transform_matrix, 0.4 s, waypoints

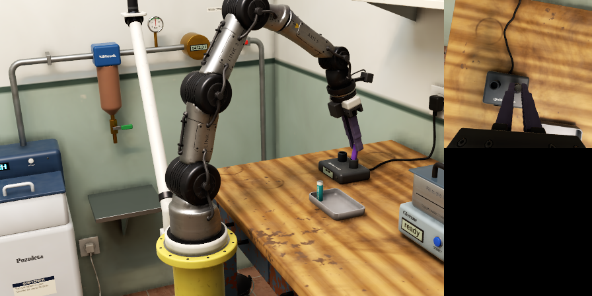R 468 122 91, 30 2 -95, 6 -100 0, 13. Camera -290 -1074 559, 30 90 -32, 94 -33 -4
matrix: 0.952 0.064 0.299 0.468 0.062 -0.998 0.018 0.122 0.300 0.002 -0.954 0.091; gripper: 0.013

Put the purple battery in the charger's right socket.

matrix: 0.920 0.064 0.386 0.465 0.059 -0.998 0.024 0.121 0.387 0.000 -0.922 0.083; gripper: 0.000
